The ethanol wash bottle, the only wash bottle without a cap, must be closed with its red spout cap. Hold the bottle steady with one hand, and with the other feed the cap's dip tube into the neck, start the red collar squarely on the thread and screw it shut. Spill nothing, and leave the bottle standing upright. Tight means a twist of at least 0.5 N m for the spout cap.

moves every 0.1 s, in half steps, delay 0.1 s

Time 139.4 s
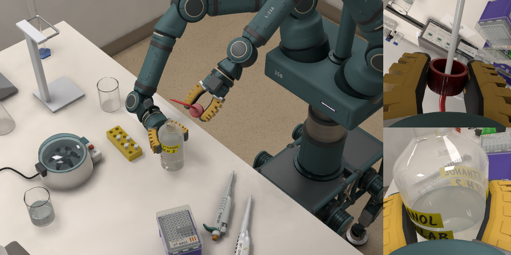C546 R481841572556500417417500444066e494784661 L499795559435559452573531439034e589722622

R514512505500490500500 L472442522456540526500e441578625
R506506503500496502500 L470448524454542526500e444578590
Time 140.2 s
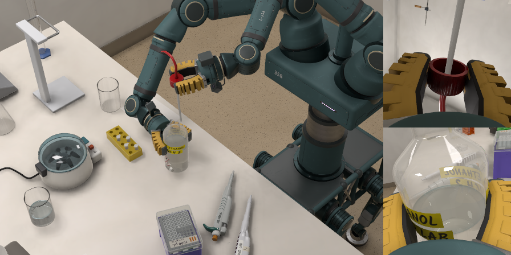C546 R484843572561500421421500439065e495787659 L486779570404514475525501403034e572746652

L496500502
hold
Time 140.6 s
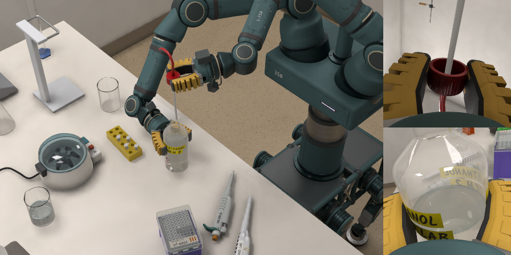C546 R484843572561500421421500439065e495787658 L485779571404513476524500403034e571748653

Le502494496
Le514470481
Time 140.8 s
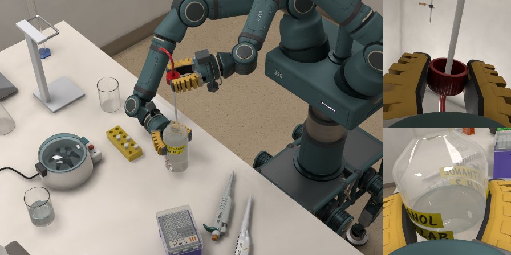C546 R484843572561500421421500439065e495787658 L485779571404513476524500403034e571748653

Le525448464
Le532440453
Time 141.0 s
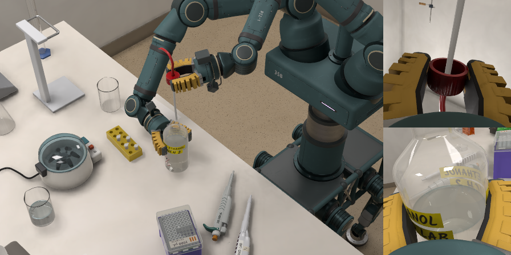C546 R484843572561500421421500439065e495787658 L485779571404512476524500403034e572746652

Le533442447
Le533448445
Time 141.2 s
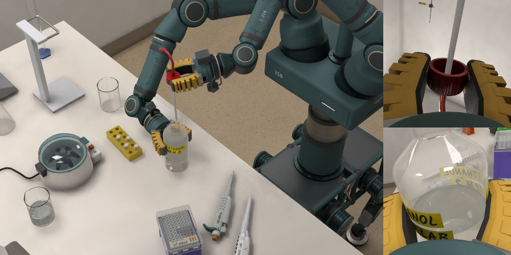C546 R484843572561500421421500439065e495787658 L485779571404512476524500403034e575740647

Le533452443
Le531458442
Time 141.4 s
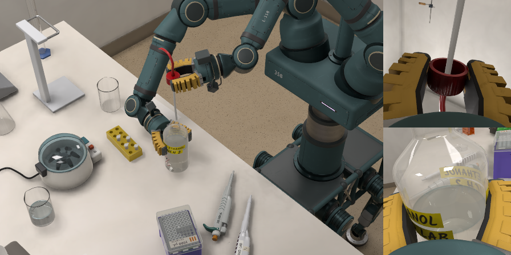C546 R484843572561500421421500439065e495787659 L485779571404512476524500403034e578734642

Le529462440
Le529468440
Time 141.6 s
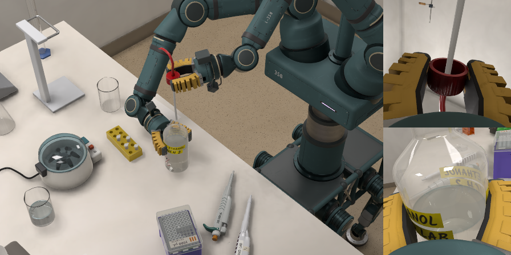C546 R484843572561500421421500439065e495787659 L485779571404512476524500403034e581730636

Le529472440
Le527476440
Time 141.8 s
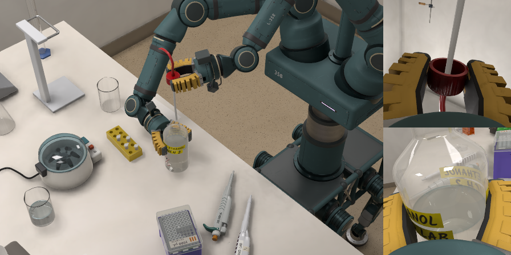C546 R484843572561500421421500439065e495787659 L485779571404512476524500403034e584726630

Le525480440
Le525484444
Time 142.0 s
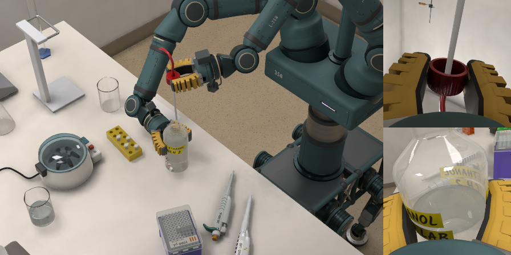C546 R484843572561500421421500439065e495787659 L485779571404512476524500403034e587724624

Le523488444
Le523490446
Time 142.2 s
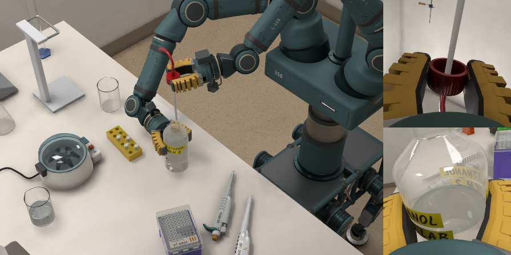C546 R484843572561500421421500439065e495787659 L485779571404512476524500403034e589722618

Le521492446
R500500500500500500506 L502512500500500500500e507502460
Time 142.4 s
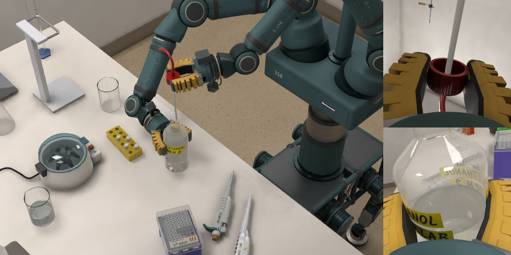C546 R484843572561500421421500439065e495787659 L485779571404513476524500403034e591721613

L502536502502496502500e483512487
L500560504502482504500
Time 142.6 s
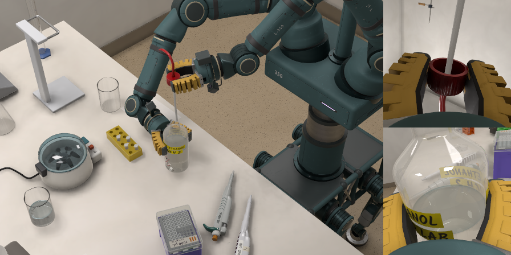C546 R484843572561500421421500439065e495787659 L485780571404512476524500403034e593721608

L496572506500462502500
L495572508498448500500
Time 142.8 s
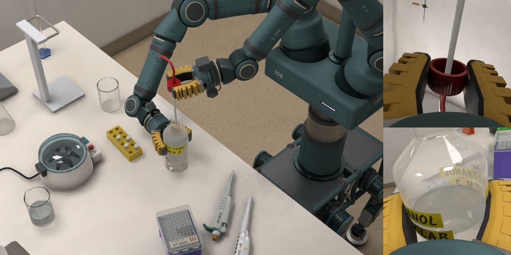C546 R484843572561500421421500439066e495787659 L485785571405511472529501404034e589723610

L495572508498440500500
L497568506500440502500
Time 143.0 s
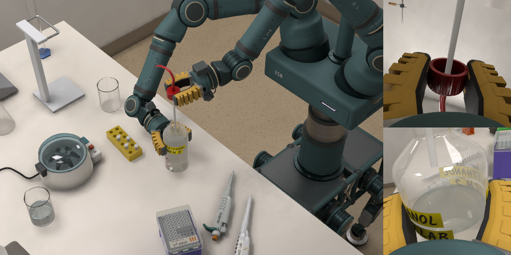C546 R484843572561500421421500439066e495787658 L484795572414511451549501413034e582728619

L498564504500442502500
L498562502500444500500e449576560
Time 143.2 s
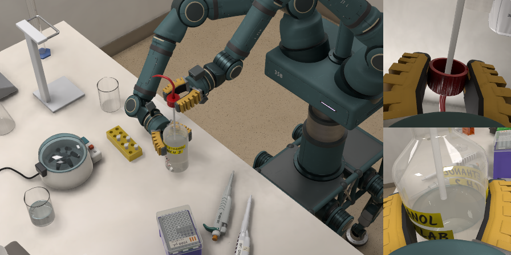C546 R484843572561500421421500439066e495787658 L484801572425511435566501425034e574735631

L498564504500444500500e451574530
L500562500500448500500
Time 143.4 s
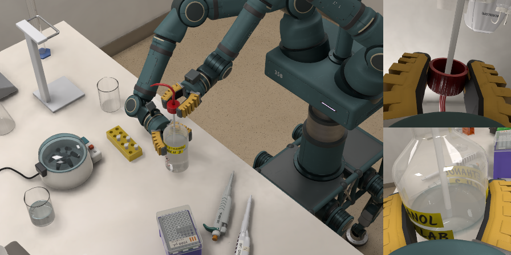C546 R484843572561500421421500439067e495787658 L484808573439511421579501439034e569743638

L502558502500462500500
L502548500502476500500
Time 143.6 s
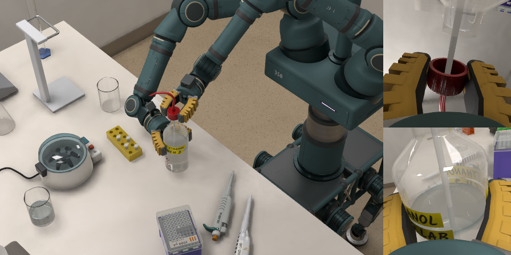C546 R484843572561500421421500439067e495786659 L483814573454510412589501454034e564750640

L502528500502488500500
L500510498
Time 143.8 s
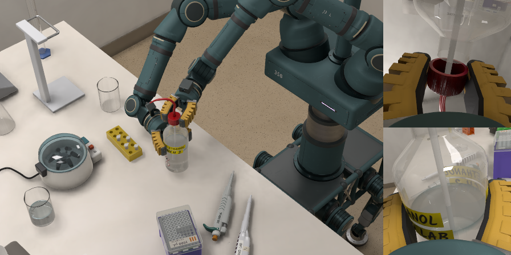C546 R484843572561500421421500439067e495787659 L484819573460511409592501460034e561755640

L500502500
hold
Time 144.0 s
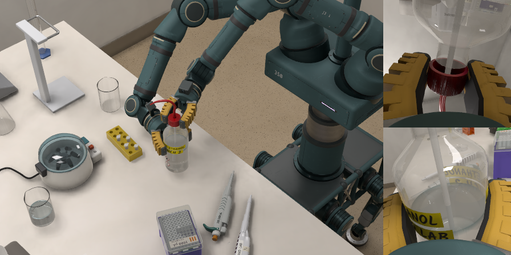C546 R484843572561500421421500439067e495787659 L484819573461511409592501461034e561756639

hold
L500502498
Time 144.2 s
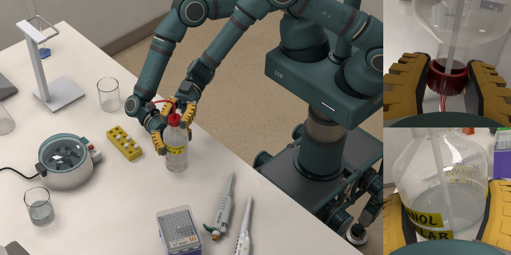C546 R484843572561500421421500439067e495787659 L484819573461511409592501461034e561756639

hold
L502504498
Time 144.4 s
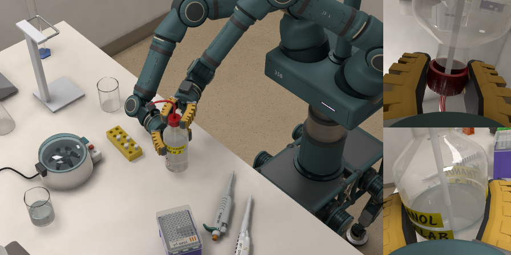C546 R484843572561500421421500439067e495787659 L484820573461511409592501461034e561756639

L502504498
L500506498500506500500
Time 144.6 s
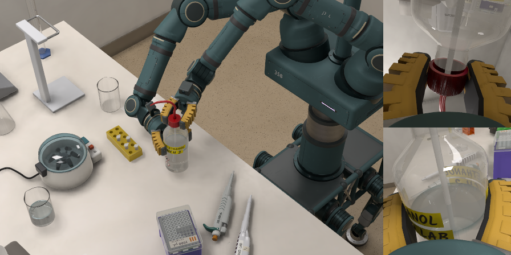C546 R484843572561500421421500439067e495787659 L484820572461511409592501461034e560757639

L498504498500512500500
L498502500500518500500
